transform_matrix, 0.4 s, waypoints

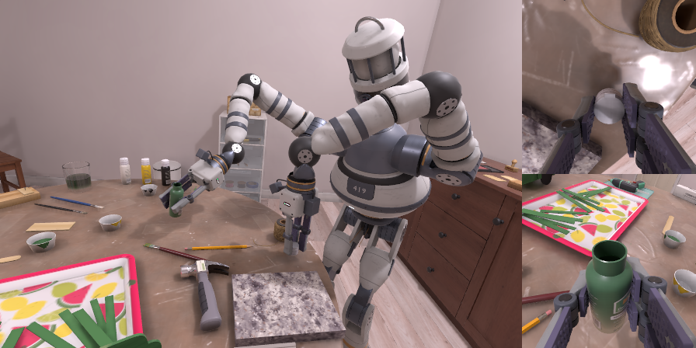R 600 -270 104, 90 5 -43, 13 -98 17, 30. L 434 -2 45, -1 1 -100, -100 3 1, 26. Camera 903 301 413, -70 -63 -33, -69 72 7
right matrix: 0.414 0.132 0.901 0.600 0.212 -0.976 0.046 -0.270 0.885 0.172 -0.432 0.104; gripper: 0.030
left matrix: -0.028 -1.000 -0.007 0.434 -1.000 0.028 0.006 -0.002 -0.005 0.007 -1.000 0.045; gripper: 0.026

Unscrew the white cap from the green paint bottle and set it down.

right matrix: 0.390 0.157 0.908 0.658 0.391 -0.920 -0.009 -0.356 0.834 0.359 -0.420 0.102; gripper: 0.000
left matrix: -0.052 -0.999 -0.005 0.434 -0.999 0.052 0.005 -0.002 -0.005 0.006 -1.000 0.023; gripper: 0.000
